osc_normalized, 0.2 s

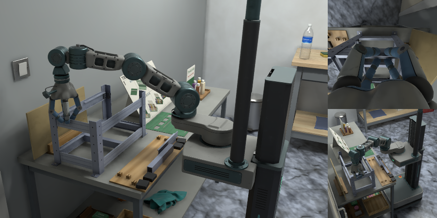R 630 282 227, -2 0 -100, 72 -70 -2, 21, tips 0 -21 156, 20 0 157, 0 20 157, -20 0 157. Base. Camera -263 1274 791, 38 -84 -38, -91 -42 1

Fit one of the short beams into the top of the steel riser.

[0.001, 0.001, -0.049, 0.000, 0.000, 0.000, 0.92, 0.000, 0.000, 0.000, 0.000, 0.000, 0.000, 0.000, 0.000, 0.000, 0.000, 0.000, 0.000, 0.000, 0.000, 0.000]
